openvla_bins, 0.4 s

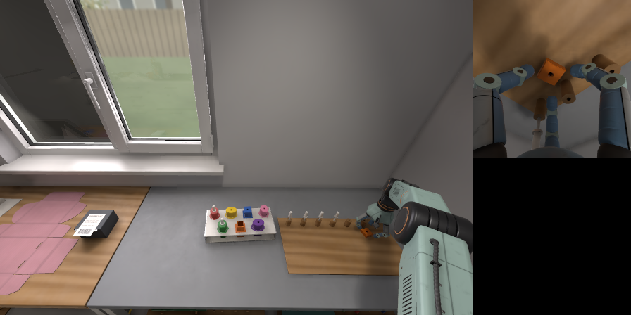R 612 326 831, -1 81 58, -26 -57 78, 59, tips 0 -37 146, 32 19 147, -32 19 147. Base. Camera 799, 0 -81 -58

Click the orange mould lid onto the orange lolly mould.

128 140 136 128 128 128 107 128 128 128 128 128 128 128 128 128 128 128 128
